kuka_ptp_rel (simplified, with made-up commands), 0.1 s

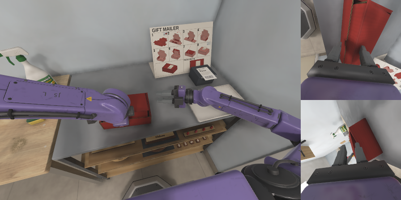R joints 42 79 123 123 -30 -27 -139, 484 -139 104, 41 88 -25, -37 -9 -93, 28. L joints 141 20 56 128 -66 -64 22, 413 33 104, 42 -4 -90, 90 -6 43, 56. Torso joints 677. Base. Head -12 51. Camera 124 -16 547, 61 -13 -78, -21 -98 0

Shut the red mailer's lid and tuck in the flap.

R: PTP_REL {A1 4.06, A2 1.17, A3 -3.65, A4 1.04, A5 -12.73, A6 1.81, A7 12.98}
R: GRIP(30.7)
L: PTP_REL {A1 -0.16, A2 -0.22, A3 -0.23, A4 0.17, A5 -0.58, A6 0.33, A7 0.41}
L: GRIP(55.4)
